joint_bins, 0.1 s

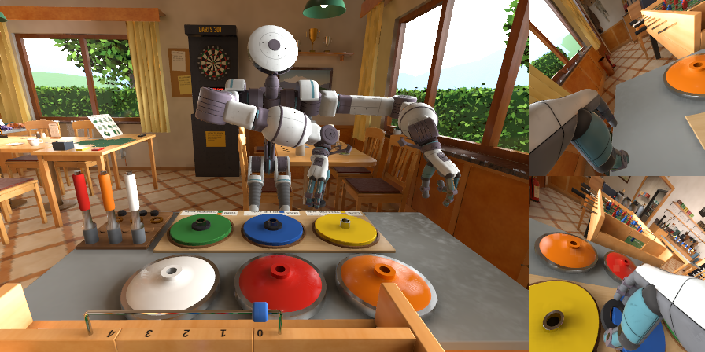R joints 120 6 -106 108 -122 100 -49, 612 163 139, 0 -1 -100, 89 -46 0, 60, tips 22 16 153, 30 97 154, 5 97 154. L joints 94 87 -75 109 56 -56 54, 665 576 172, -1 0 -100, -94 -35 1, 35, tips 21 -20 153, 21 -96 155, 8 -54 93. Torso joints 406. Base. Camera 1502 -51 505, -96 1 -29, 1 100 1

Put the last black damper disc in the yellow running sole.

126 123 126 122 125 124 124 96 128 128 128 128 128 128 128 128 128 128 128 128 128 128 128 128 75 128 128 128 128 128 128 128 128 128 128 128 128 128
